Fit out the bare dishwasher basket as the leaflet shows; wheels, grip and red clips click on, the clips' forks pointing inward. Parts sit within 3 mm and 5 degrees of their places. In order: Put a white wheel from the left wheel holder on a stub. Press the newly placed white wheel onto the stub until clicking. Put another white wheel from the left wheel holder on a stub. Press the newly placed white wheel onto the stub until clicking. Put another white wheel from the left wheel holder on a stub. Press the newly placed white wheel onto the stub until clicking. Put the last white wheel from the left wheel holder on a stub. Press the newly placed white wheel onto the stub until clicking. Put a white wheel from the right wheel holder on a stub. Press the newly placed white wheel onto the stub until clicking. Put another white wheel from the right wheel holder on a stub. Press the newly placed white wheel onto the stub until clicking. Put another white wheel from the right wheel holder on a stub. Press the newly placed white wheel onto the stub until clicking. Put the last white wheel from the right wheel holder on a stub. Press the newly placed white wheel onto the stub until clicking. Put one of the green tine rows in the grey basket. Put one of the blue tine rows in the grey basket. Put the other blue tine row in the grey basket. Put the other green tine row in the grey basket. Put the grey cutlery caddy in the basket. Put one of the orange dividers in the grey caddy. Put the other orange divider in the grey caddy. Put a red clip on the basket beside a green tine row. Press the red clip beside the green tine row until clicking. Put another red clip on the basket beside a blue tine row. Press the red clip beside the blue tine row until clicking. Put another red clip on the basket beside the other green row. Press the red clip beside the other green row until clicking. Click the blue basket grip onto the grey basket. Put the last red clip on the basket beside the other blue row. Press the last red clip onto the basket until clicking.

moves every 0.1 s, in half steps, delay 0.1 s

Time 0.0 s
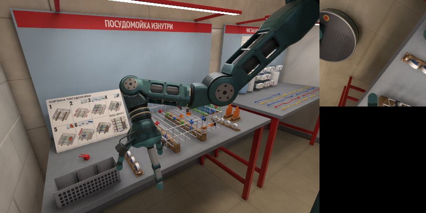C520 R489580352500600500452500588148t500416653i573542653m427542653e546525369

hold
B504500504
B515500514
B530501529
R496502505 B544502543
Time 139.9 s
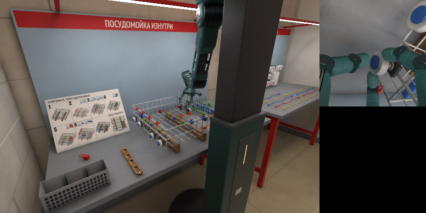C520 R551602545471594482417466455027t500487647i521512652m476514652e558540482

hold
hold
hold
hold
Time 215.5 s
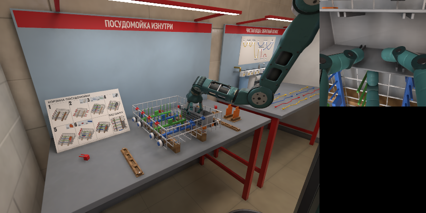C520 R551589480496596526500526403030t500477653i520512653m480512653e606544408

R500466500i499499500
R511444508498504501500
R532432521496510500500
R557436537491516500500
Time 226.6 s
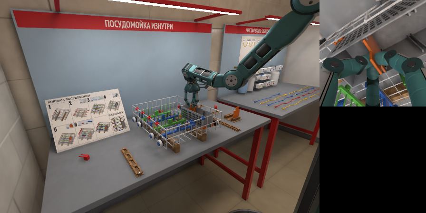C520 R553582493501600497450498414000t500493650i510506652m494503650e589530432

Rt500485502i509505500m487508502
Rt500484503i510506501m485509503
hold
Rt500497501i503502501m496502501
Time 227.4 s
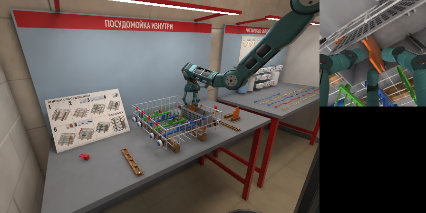C520 R553579493501600497450498414029t500477653i520511653m480512652e589530432

R509456504500518509500t500507497i491495496m508495496
R514470508501528513500t500503499i496498499m503498499
R517478509502534515500t500499501i501501501m499500501
R520486512502536515500
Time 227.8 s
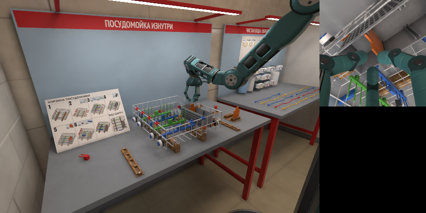C520 R555572495492600499435494424020t500481651i515509651m484509651e590530434

R523492512502536515500
R525494511500536516500t500499500
R527496512500536516500
R528500514502536515500
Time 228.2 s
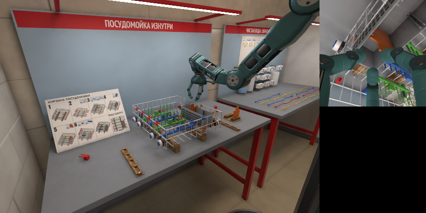C520 R560570497480598503419485443025t500479652i518510652m482511652e595531435

R528502514501538513500
R528504514501538513500
R528506514502536515500
R528508514502536515500
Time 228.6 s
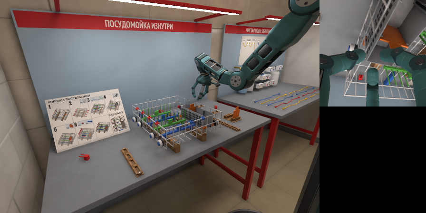C520 R566571501472595511409476467025t500479652i518510652m482511652e599533435

R529508516502536515500
R531510515499536514500
R530514513499536514500
R530516513501536513500
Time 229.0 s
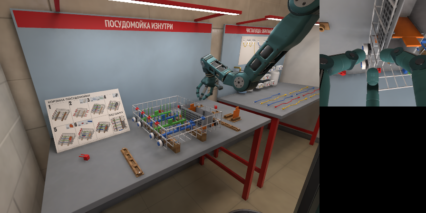C520 R572573504465592519406466492025t500479652i518510652m482511652e604534435

R528516514501538513500
R527518512501538513500
R527520512500536512500
R528520510500536512500
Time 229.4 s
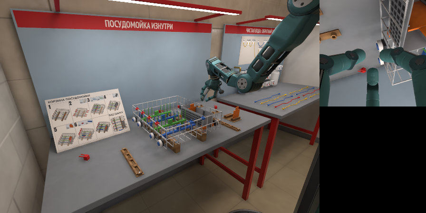C520 R578577507463588529411457517025t500479652i518510652m482511652e608536434

R526518511500538512500
R528518510500538512500
R528518510497538511500
R527518508497538511500
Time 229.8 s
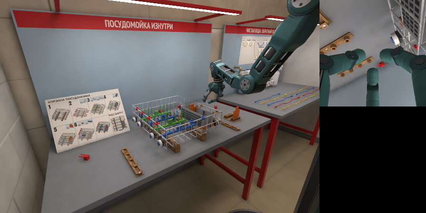C520 R584581509465586538423451540025t500479652i518510652m482511652e611537433

R525516509497538511500
R526516506497538511500
R526516506497538511500
R526516506496538509500
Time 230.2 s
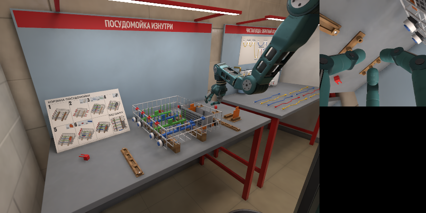C520 R590584511470584546442446561026t500479652i518510652m482511652e614537433

R526514506496538509500
R524512507494538510500
R526512506494536510500
R525510504493536508500
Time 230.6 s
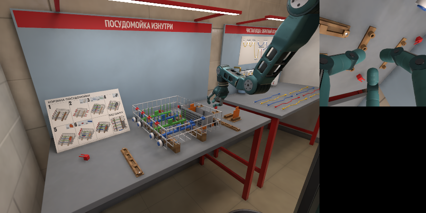C520 R595587513478584550464445576026t500479652i518510652m482511652e616537433

R525510504493538508500
R525508504493538508500
R527508503493538508500
R527506503493536508500
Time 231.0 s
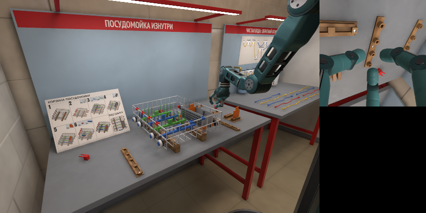C520 R601589513487585550490448585026t500479652i518510652m482511652e618537434

R525504504493536508500
R525504504491538509500
R525502504491538509500
R527500503491538509500
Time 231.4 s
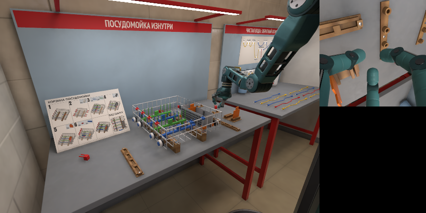C520 R607590514495588548518453587026t500479652i518510652m482511652e620536436

R528500501491536509500
R528500501489536509500
R527498503489536509500
R529496502489538509500
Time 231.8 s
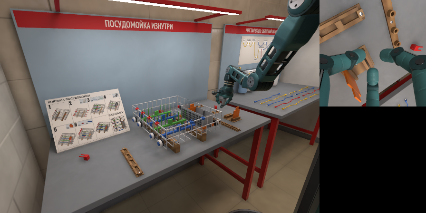C520 R613590514501591542543462582026t500479652i518510652m482511652e622535439

R528496501489538509500
R528494501489536509500
R529492502489536509500
R530492501489536509500
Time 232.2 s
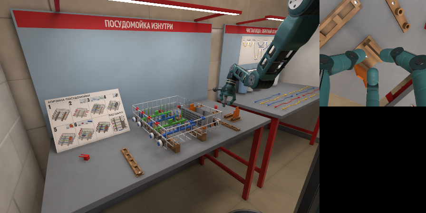C520 R619589514506594533566472569026t500479652i518510652m482511652e625533442

R530494500489536509500
R530494500488536507500
R530494501486536508500
R530494500487536510500
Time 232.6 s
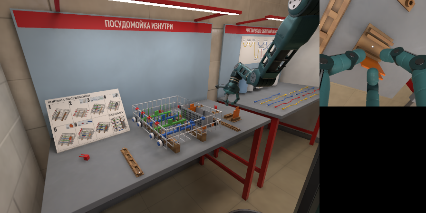C520 R625588514507597522584482552026t500479652i518510652m482511652e629531445

R530494501489536509500
R530494500487536510500
R530494500487536510500
R532496500486536508500
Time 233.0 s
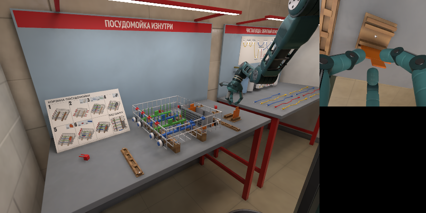C520 R632586514505599511595492529026t500479652i518510652m482511652e634528447

R531498499488536507500
R528496501489534509500
R525498500490530508500
R518498499491520505500
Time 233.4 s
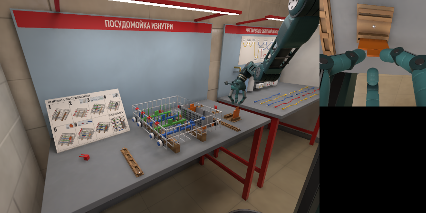C520 R638586513501600502600499505026t500479652i518510652m482511652e638526449

hold
R500500500500502500500
hold
hold
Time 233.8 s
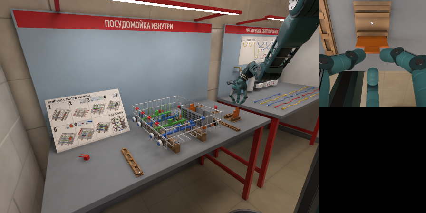C520 R639586513500600500600500500026t500479652i518510652m482511652e639525450

R500520500
R502540499500500500500
R502546499
R501538502
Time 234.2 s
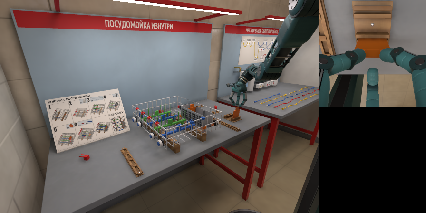C520 R639592513500600500600500500026t500479652i518510652m482511652e639525450

R501530502
R500520500
R499510498
R500504500
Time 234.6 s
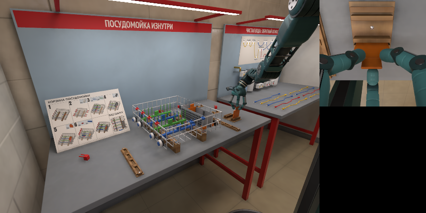C520 R639597513500600500600500500026t500479652i518510652m482511652e639523452

hold
Rt500502500i498499500m502499500
Rt500505500i496497500m504498500
hold
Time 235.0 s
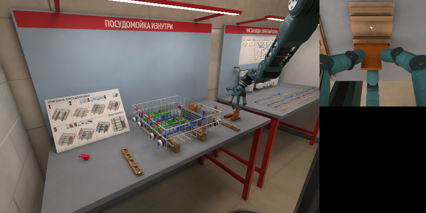C520 R639597514500600500600500501022t500481652i517510653m483510652e639523452

Rt500505500i495497500m504498500
Rt500505500i495497500m504498500
Ri495497500m504498500
Rt500505500m504498500
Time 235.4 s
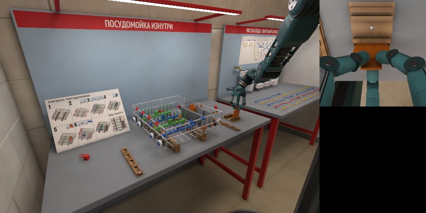C520 R639597513500600500600500501010t500487652i511506653m487507652e639523452

Rt500501500i499499500
Rt500507496i490494494m509495494
Rt500515491i479488485m521488486
R500498500t500522485i472484476m528484477
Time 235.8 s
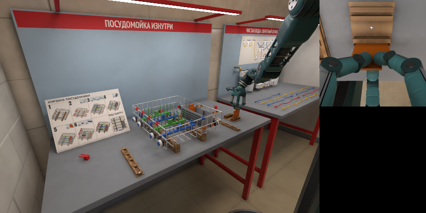C520 R639597513500600500600500501002t500492650i507504651m490506652e639523452

R500494500t500521486i473484476m529483476
R500488500
R500482500
R500478500
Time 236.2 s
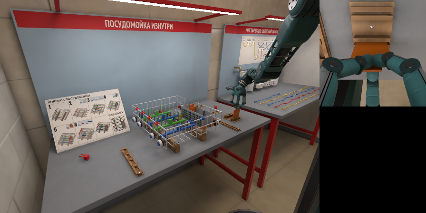C520 R639595513500600500600500501000t500493649i506503650m490506651e639524451

R499474498
R500476500
R500484500
hold
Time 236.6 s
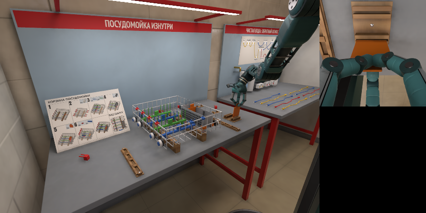C520 R639590513500600500600500501000t500493649i506503650m490506651e639525450

hold
hold
R470480491
R438458484500502500500
R417444475502502499500
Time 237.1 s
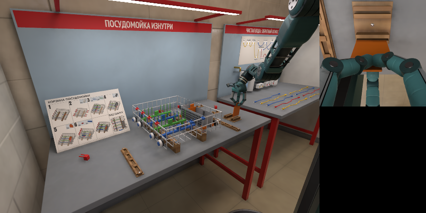C520 R635588512500600500600500500000t500493649i506503650m490506651e636528447

R411440472502502499500
R408438471503502501500
R409438473
R413438471500502500500
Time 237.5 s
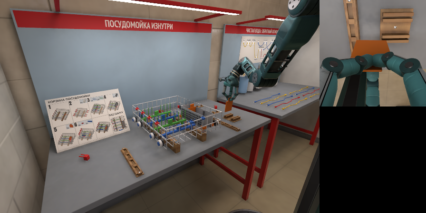C520 R616575507500600502600500499000t500493649i506503650m490506651e627533441

R412440469500502500500
R410442465503502501500
R409444464
R409448459
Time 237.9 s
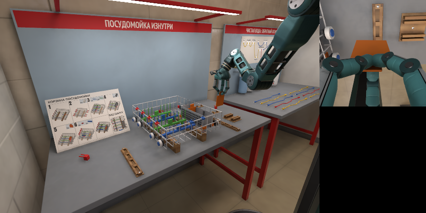C520 R598562500501600504600499497000t500493649i506503650m490506651e619535439

R408454457500500500500
R407464451501500497500
R408476446500498496500
R410498438497496495500
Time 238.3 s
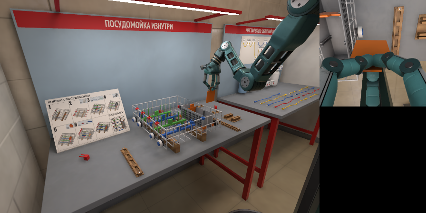C520 R578553490502600504600498497000t500493649i506503650m490506651e609535436

R416520435496494493500
R435538445497494495500
R457546460497496495500
R481532478
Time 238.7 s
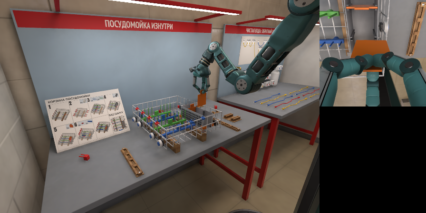C520 R563558478507600502600493501000t500493649i506503650m490506651e603537429

hold
hold
R501500502
hold
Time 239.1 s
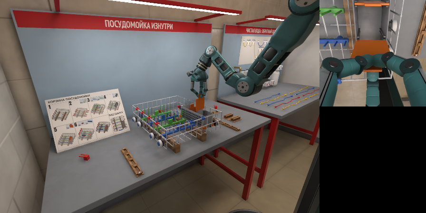C520 R561561476508600502600492502000t500493649i506503650m490506651e603537428

R502504499
R503506501
R503508501
R500506500
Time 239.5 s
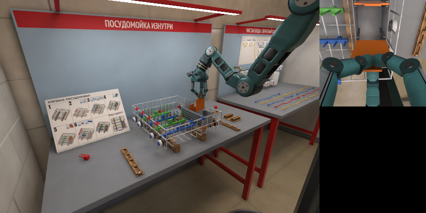C520 R561562476508600502600492502000t500493649i506503650m490506651e604538428

R499506498502500499500
R499506498
R499506498
R497506499
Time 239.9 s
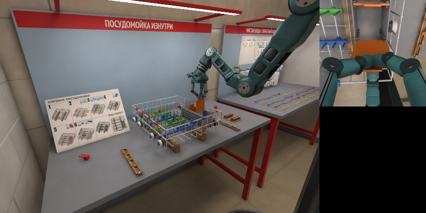C520 R561563476508600503600492502000t500493649i506503650m490506651e604538427

R500506500499500503500
R504506503497500504500
R506506503496500505500
R506506503497500506500
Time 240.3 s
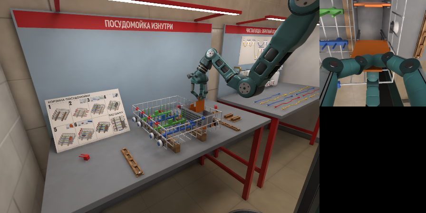C520 R562565476506600501600494502000t500493649i506503650m490506651e605538427

R506506503497500506500
R506506503497500506500
hold
hold
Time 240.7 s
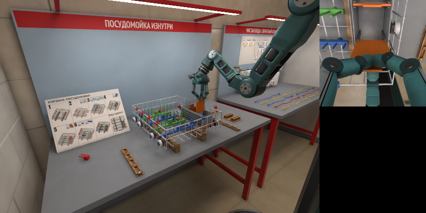C520 R563566477502600499600498502000t500493649i506503650m490506651e607539427

hold
R500522500
R500542500
R502554499
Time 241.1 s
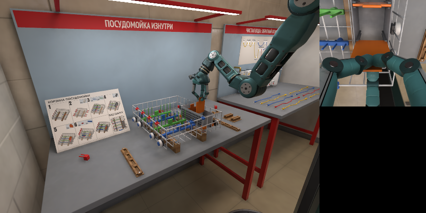C520 R563569477502600499600498502000t500493649i506503650m490506651e608540425

R500552500
R500544500
R500534500
R500526500
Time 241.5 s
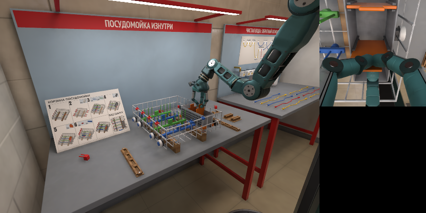C520 R563579477502600499600498502000t500493649i506503650m490506651e609541422

R500520500
R500512500
hold
hold
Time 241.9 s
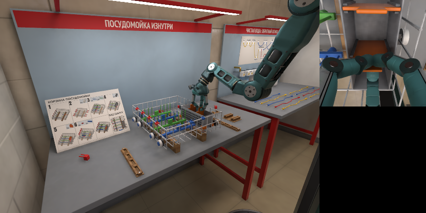C520 R563582477502600499600498502000t500494649i505503650m490506651e609541422

Rt500516490i477487481m526485480
Rt500504496i490494492m513492491
Rt500490502i507504501m497502500
Rt500485503i514508502m491505501
Rt500484504i515509503m490506502
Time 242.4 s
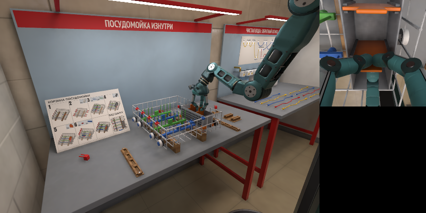C520 R563583477502600499600498502010t500486651i510506650m487507651e609541422

Ri513507503m491505502
Rt500497501i504503501m496502501
hold
R500488500i498499500m501500500
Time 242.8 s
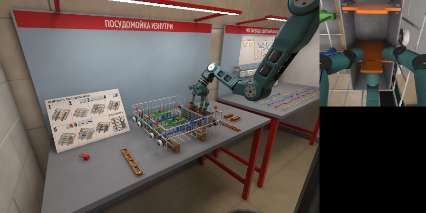C520 R563583477502600499600498502031t500477653i521512653m480512653e609541422

R500468500
R511450508t500495500i504502500m496502500
R530444522499504503500t500494500i506503500m494503500
R553456537499510503500
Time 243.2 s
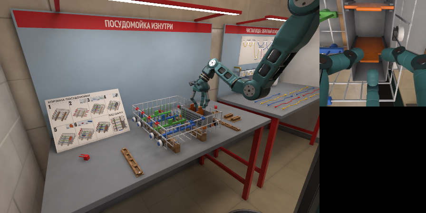C520 R565574479501600499600499501036t500473653i522513652m478513653e609540425

R571480550500512500500
R578506555500510500500
R578528555500510500500
R572546552500510500500
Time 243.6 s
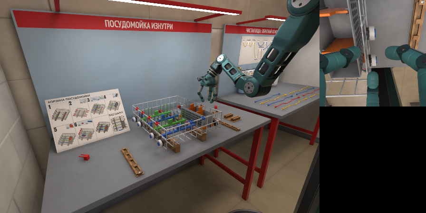C520 R581574490500600499600500493042t500471653i525515653m475515653e615539430

R565560546500508500500
R559570540502508499500
R554576536502508499500
R547572531502508499500
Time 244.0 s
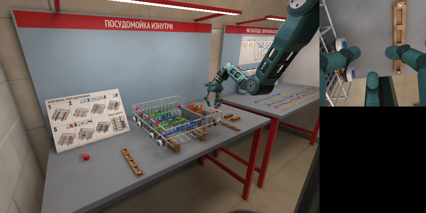C520 R594588499500600499599500487042t500471653i525515653m474515653e619538432

R540562526502506499500
R526542518502504499500
R511520508502502499500
hold
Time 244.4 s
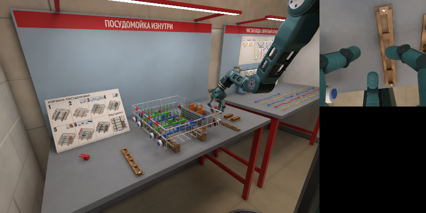C520 R600597503500600499599500483042t500471653i525515653m474515653e621537435

hold
hold
hold
B501500496
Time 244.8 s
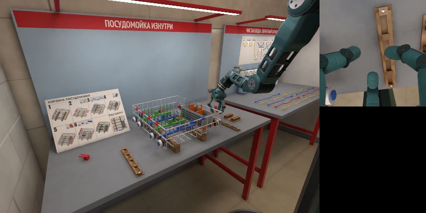C520 R600597503500600500599500483042t500471653i525515653m474515653e621537434

B503500486
B507500469
R503500501 B511500452
B514499437
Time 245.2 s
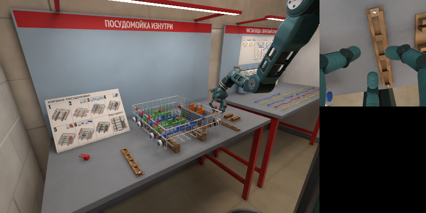C520 R606597506500600500597500477042t500471653i525515653m474515653e623537437

B516499427
R501502502 B517499421
B517499420
B516498422
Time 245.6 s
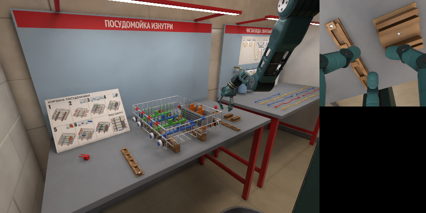C520 R627597516500600499591499458042t500471653i525515653m474515653e629537444

B515499430
B513499442
B510499456
B506499472
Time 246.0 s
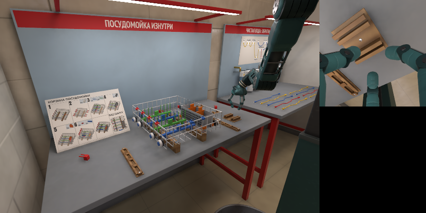C520 R645597519500600499582500443042t500471653i525515653m474515653e636537448

R498498499 B504499490
R497498498 B510499501
B523500505
B537500504
